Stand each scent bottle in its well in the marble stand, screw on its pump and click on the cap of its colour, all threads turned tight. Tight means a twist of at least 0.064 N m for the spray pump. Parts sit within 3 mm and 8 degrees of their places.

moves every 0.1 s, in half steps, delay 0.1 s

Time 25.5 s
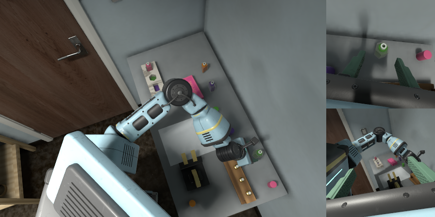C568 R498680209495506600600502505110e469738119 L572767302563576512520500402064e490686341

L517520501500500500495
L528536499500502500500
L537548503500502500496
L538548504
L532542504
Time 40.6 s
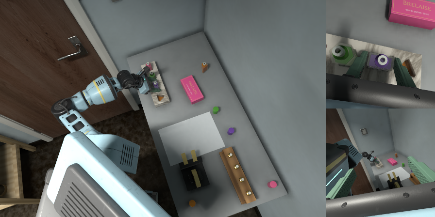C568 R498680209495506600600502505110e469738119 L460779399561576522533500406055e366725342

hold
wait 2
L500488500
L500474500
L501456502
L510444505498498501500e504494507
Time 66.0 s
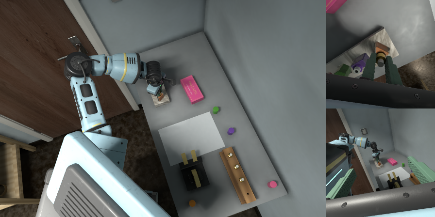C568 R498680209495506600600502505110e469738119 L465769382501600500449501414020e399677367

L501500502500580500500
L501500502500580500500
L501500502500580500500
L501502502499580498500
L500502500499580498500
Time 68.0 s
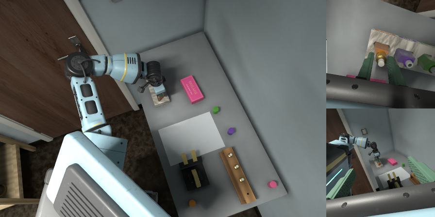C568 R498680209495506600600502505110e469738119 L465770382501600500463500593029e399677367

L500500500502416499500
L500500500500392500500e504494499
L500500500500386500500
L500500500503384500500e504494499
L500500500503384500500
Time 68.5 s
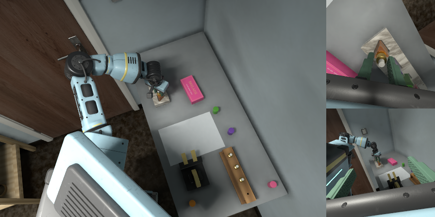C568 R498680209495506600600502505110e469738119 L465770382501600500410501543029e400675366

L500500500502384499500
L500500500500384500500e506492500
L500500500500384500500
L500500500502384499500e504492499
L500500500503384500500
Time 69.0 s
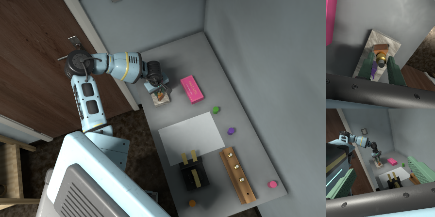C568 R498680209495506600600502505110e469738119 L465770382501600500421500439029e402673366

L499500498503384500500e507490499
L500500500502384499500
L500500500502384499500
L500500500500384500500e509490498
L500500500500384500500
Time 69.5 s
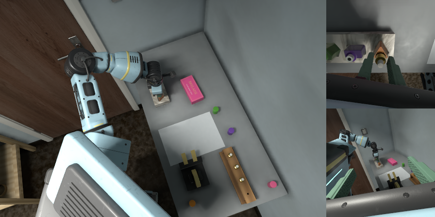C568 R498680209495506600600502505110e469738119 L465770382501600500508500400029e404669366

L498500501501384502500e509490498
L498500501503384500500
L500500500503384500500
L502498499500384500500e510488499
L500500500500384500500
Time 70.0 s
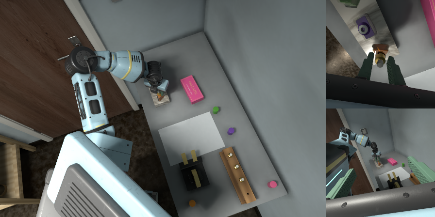C568 R498680209495506600600502505110e469738119 L465770382501600500593499463029e407666365

L500500500503384500500
L500500500503384500500e515484495
L499500498500384500500
L500500500500384500500
L500500500503386500484e519482494
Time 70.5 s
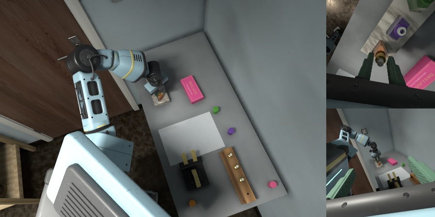C568 R498680209495506600600502505110e469738119 L465770382501600500575499566029e411662364

L500500500501418502500
L500500500500462500500
hold
hold
L500500500500548500500
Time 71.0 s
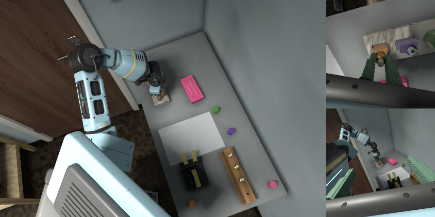C568 R498680209495506600600502505110e469738119 L465770382501600500514500599020e414659363

L500500500500596500490
L500500500497614500500e477522507
L500500500497614500500
L500500500500614500500e480518504
L500500500500616500500
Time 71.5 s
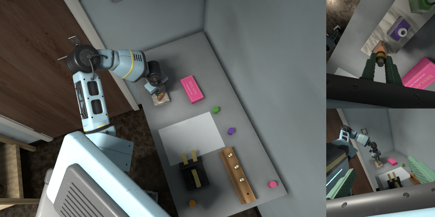C568 R498680209495506600600502505110e469738119 L465770382501600500580500560020e410663365

L500500500497614500500
L500500500497614500500e484516503
L500500500500614500500
L500500500500614500500e487516503
L500500500497614500500
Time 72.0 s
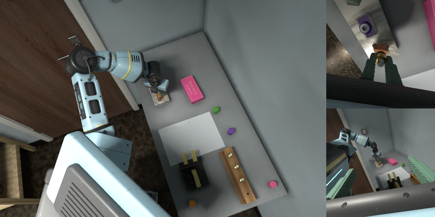C568 R498680209495506600600502505110e469738119 L465770382501600500590500457020e406667365

L501500502497614500500
L500500500499616498500e490512501
L500500500500616500500
L502500499500614500500e491514502
L503500500498614501500
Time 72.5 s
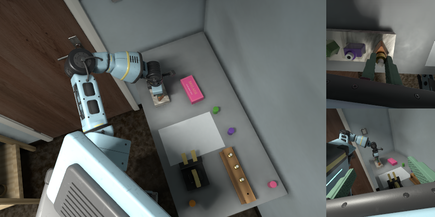C568 R498680209495506600600502505110e469738119 L465770382501600500503500400020e403670366

L501500502497614500500
L500500500497614500500e490512501
L500500500499614498500
L500500500499616498500
L500500500500616500500e493510501
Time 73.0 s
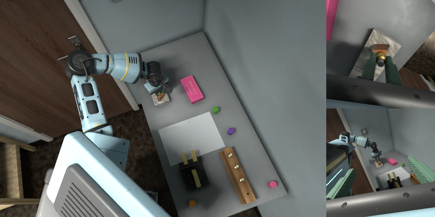C568 R498680209495506600600502505110e469738119 L465770382500600500419500441020e401673366

L500500500500614500500
L500500500498614501500
L500500500498614501500e496510501
L503500500498614501500
L501500502499606498510e496512501
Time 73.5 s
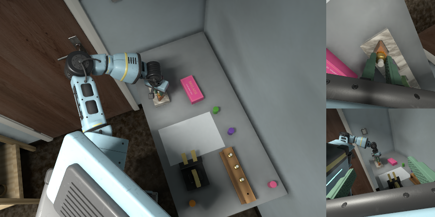C568 R498680209495506600600502505110e469738119 L465770382501600500416500554020e400676367

L500500500499564498509
L500500500500512500500
L500500500501452502500
L500500500501406502500
L500500500502388499500e502494499
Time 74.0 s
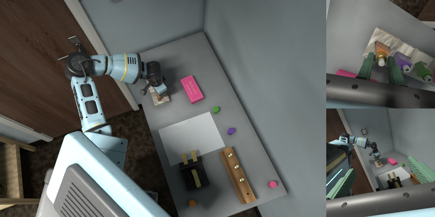C568 R498680209495506600600502505110e469738119 L465770382501600500439500579029e400676367

L500500500502384499500
L500500500502384499500e503494500
L500500500502384499500
L500500500500384500500
L500500500500384500500e507494499
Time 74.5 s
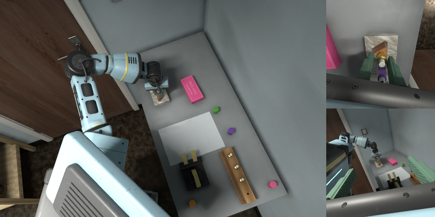C568 R498680209495506600600502505110e468737119 L465770382501600500400501493029e401674367

L500500500503384500500
L499500498503386500500e504492499
L500500500502384499500
L500500500502384499500
L500500500500384500500e507492499
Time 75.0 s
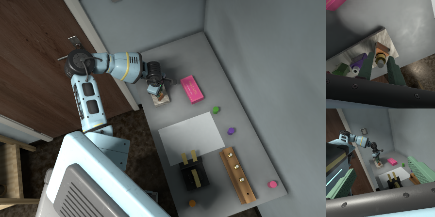C568 R498680209495506600600502505110e469737119 L465770382501600500471501404029e403672366

L500500500500384500500
L500500500503386500500
L500500500503386500500e509488498
L500500500500384500500
L498500501500384500500
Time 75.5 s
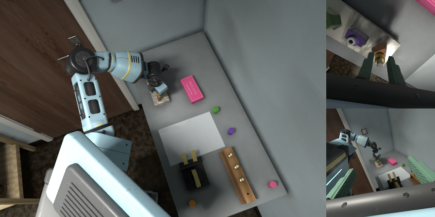C568 R498680209495506600600502505110e469738119 L465770382501600501564500423029e405668366

L498500501503384500500e510488496
L500500500503384500500
L502498499500384500500
L499498498500384500500e513484497
L500500500503384500500
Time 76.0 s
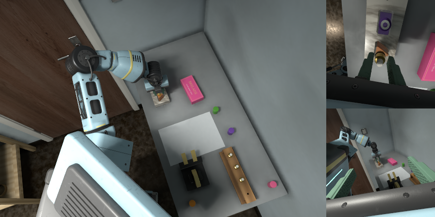C568 R498680209495506600600502505110e469738119 L465770382501600500597499522029e409665365

L500500500503384500500
L500500500500384500500e517484496
L500500500500392500484
L498500501500432500500
L500500500500474500500
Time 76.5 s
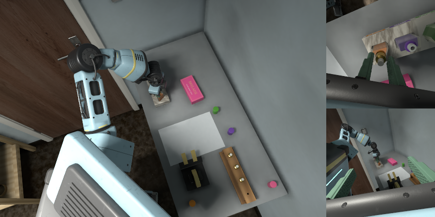C568 R498680209495506600600502505110e469738119 L465770382501600500525500597029e414660364

L500500500500494500500
hold
hold
L500500500500500500490
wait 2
L500500500500550500500e485512505
L500500500500598500500
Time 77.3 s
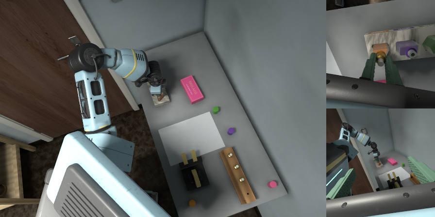C568 R498680209495506600600502505110e469738119 L465770382501600500508500600020e415659363

L500500500499614498500e478520506
L500500500498616501500
L500500500498616501500e483520504
L500500500499616498500
L500500500499616498500
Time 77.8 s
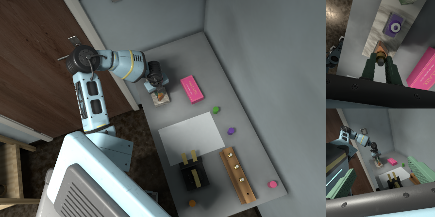C568 R498680209495506600600502505110e469738119 L465770382500600500587500549020e409664365

L500500500500616500500e485516505
L501502502498618501500
L501502502497618500500
L500502500499616498500e487514501
L500502500499616498500
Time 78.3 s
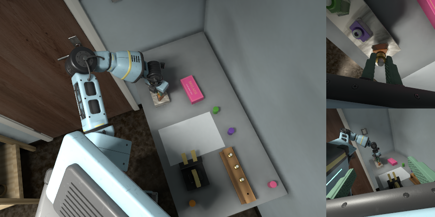C568 R498680209495506600600502505110e468738119 L465770382500600500576500435020e406668366

L500502500498616501500e489514502
L500502500498616501500
L503502500497616500500
L503502500499616498500e491512502
L502502499499616498500
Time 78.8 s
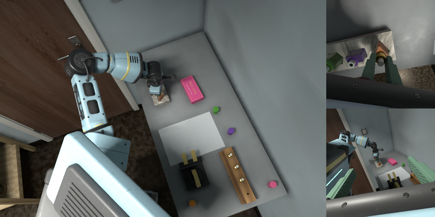C568 R498680209495506600600502505110e469738119 L465770382500600500476500403020e403671366

L500502500499616498500e493512501
L500502500498616501500
L501502502498618501500e493512501
L501502502498618501500
L500500500499616498500
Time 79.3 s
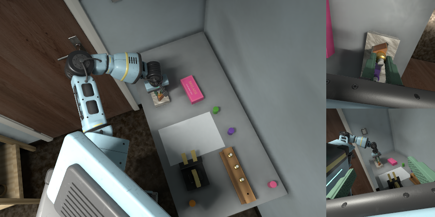C568 R498680209495506600600502505110e469738119 L465770382500600500405501467020e401674366

L500500500499616498500e493510501
L500500500500616500500
L501500502498616501500e497510503
L501500502498608501510
L500500500500564500509
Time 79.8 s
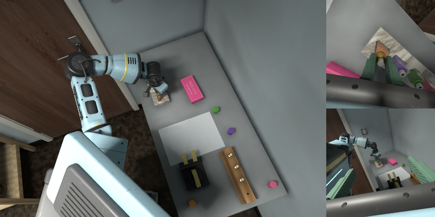C568 R498680209495506600600502505110e469738119 L465770382501600500428500570020e400676367

L499500498500512500500
L500500500500456500500e500502500
L501500502502412499500
L500500500502394499500
L500500500500392500500e503494500
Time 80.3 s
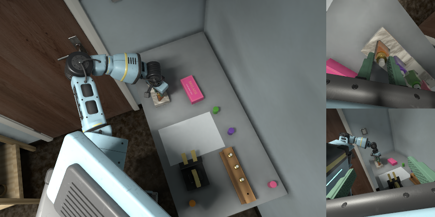C568 R498680209495506600600502505110e469738119 L465770382501600500418501557029e400676367

L500500500500392500500
L500500500503392500500
L500500500503392500500e504494499
L500500500500394500500
L500500500500392500500
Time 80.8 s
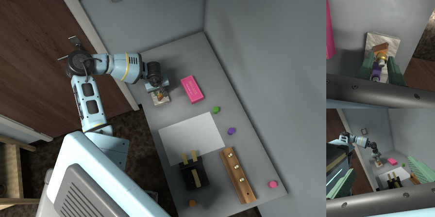C568 R498680209495506600600502505110e469738119 L465770382501600501408501460029e401674367

L500500500502392499500e504492499
L500500500502392499500
L500500500503392500500
L500500500501392502500e506492500
L499500498500392500500
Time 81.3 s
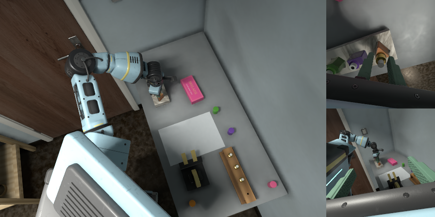C568 R498680209495506600600502505110e469738119 L465770382501600501477501403029e403671366

L498500501502392499500
L500500500503400500483e506492498
L502500499500436500500
L500500500500474500500
hold
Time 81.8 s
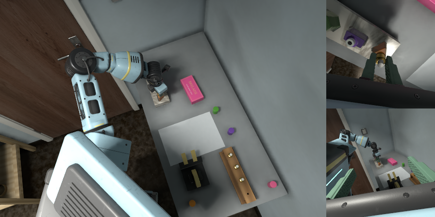C568 R498680209495506600600502505110e469738119 L465770382501600500561500421020e405670366

hold
hold
L500500500500500500490
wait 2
L500500500500548500500
L500500500500594500500
L500500500497608500500e491512502
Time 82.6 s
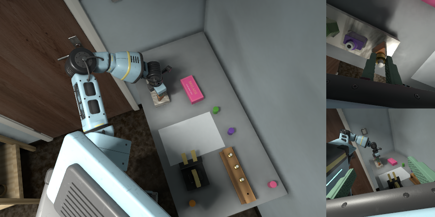C568 R498680209495506600600502505110e469738119 L465770382501600500542500409020e405670366

L500500500497610500500
L500500500500610500500e490512501
L500500500500610500500
L501500502500610500500
L501500502498606501500e494510502
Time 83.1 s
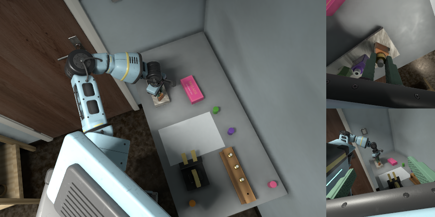C568 R498680209495506600600502505110e469738119 L465770382501600500452501412020e402672366

L500500500498584501500
L500500500499560498500
L500500500499550498500
L500500500500548500500
L501500502500548500500e496508501
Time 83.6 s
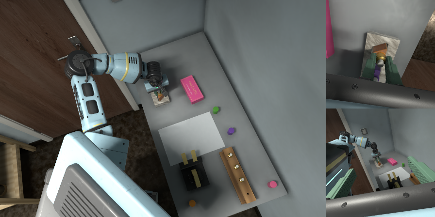C568 R498680209495506600600502505110e469738119 L465770382501600500405501467020e401674367

L501500502500548500500
L500500500500548500500
L500500500500548500500
L500500500500546500500
L500500500500546500500e496508501
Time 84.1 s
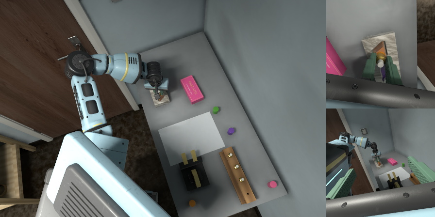C568 R498680209495506600600502505110e469738119 L465770382501600500402501517020e401675367

L500500500500548500500
L502500499499548498500
L502500499497548500500
L503500500498546501500
L501500502500536500500
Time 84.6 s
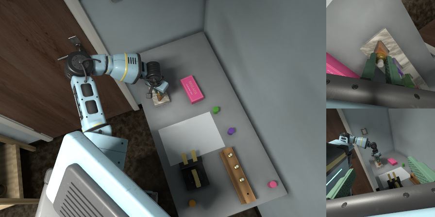C568 R498680209495506600600502505110e469738119 L465770382501600500419501558020e400676367

L500500500500524500500
L500500500500496500500
hold
hold
hold
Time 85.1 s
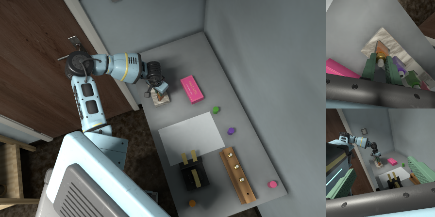C568 R498680209495506600600502505110e469738119 L465770382501600500424501565020e400676367

hold
L500500500500500500510
hold
hold
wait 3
L500488500
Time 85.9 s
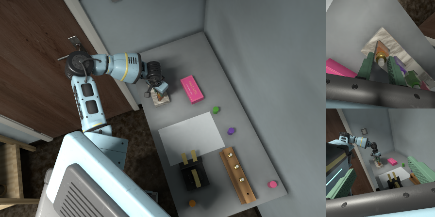C568 R498680209495506600600502505110e469738119 L465770382501600500424501565030e400676367

L503476500
L516464497500496500500
L535458491501490502500
L564466482501482502500
L589480471500476500500e557528522
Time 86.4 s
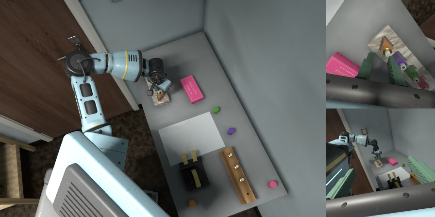C568 R498680209495506600600502505110e469738119 L471762381500600500420500561030e401674367

L601492458500472500500e573542526
L605496444502470499500
L600498429502470499500
L595500417502472499505
L589500410502472499500
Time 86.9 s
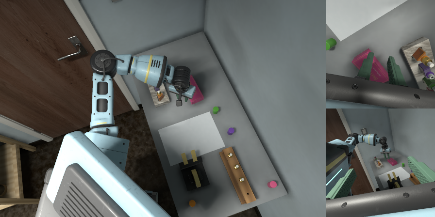C568 R498680209495506600600502505110e469738119 L498760365500600500407500537030e421684373

L582500405502470499507
L574498399502470499500
L567498394502470499503
L560498389500470500500
L553500388499470498504e593548464
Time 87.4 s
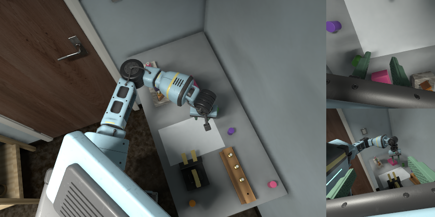C568 R498680209495506600600502505110e469738119 L519759337500600500400500510042e446701371

L545500384500468497500
L541500382502466499503
L544502383500466500500
L551504387499464498500
L561506394500464497500
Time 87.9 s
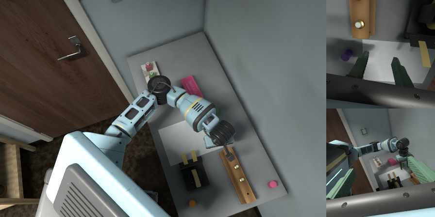C568 R498680209495506600600502505110e469738119 L530759308499600500402499482049e472714358

L571508402500466497500
L573510407499468498500
L570512413500472500500
L561512426502476499500
L551510440500478497500
